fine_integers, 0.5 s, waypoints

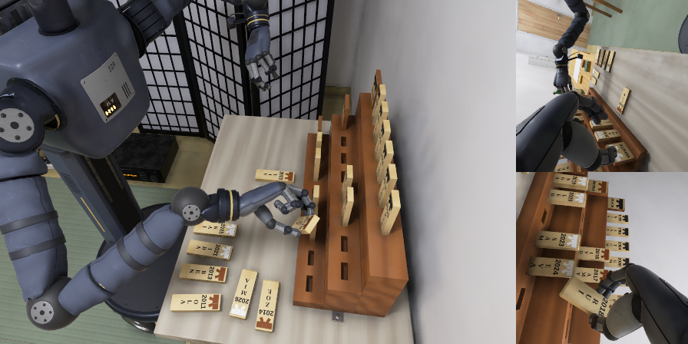R 621 -105 976, 87 -11 -47, 27 92 29, 30, tips 15 25 124, 23 70 125, 7 70 125, -10 42 56, -22 41 51. L 407 303 997, 54 -6 -84, 10 99 0, 44, tips 15 -17 124, 24 -76 125, 7 -76 125, -9 -40 66, -21 -39 59. Base. Camera 708 -489 1585, -27 60 -76, 93 36 -5
62131,-10539,97582,4619,20147,1288,3004,1504,2462,12398,2321,6973,12522,675,6958,12499,-978,4203,5634,-2167,4104,5137,40736,30329,99743,1284,25702,-399,4392,1517,-1711,12431,2423,-7576,12513,663,-7630,12523,-947,-4043,6561,-2101,-3915,5921,0,0,0

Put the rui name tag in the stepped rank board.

66463,-9478,99409,1067,18047,1447,1523,1749,5373,11389,2151,5427,12111,602,5496,11979,-989,4228,5625,-2129,4106,5129,40744,30348,99731,1284,25700,-399,4390,1522,-1682,12428,2422,-7615,12508,660,-7622,12520,-950,-4017,6505,-2112,-3946,5882,-4,-17,-4
